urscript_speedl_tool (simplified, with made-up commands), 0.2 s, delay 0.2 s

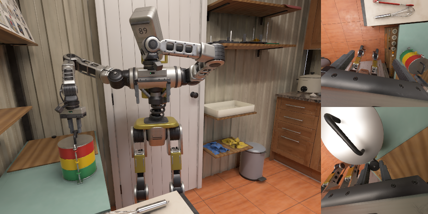R -440 319 858, 0 100 0, -100 0 1, 27. L -34 139 706, 0 100 0, -100 0 -9, 110. Base. Camera 503, -1 23 97, 100 3 0

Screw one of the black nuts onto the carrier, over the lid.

right: speedl(in_tool([0.000, 0.000, 0.000, 0.00, -0.01, 1.99]), a=5)
right: rq_move(199)
left: speedl(in_tool([0.000, 0.000, 0.000, 0.00, 0.00, 0.00]), a=5)
left: rq_move(0)
set_base([0.000, 0.000, 0.00])
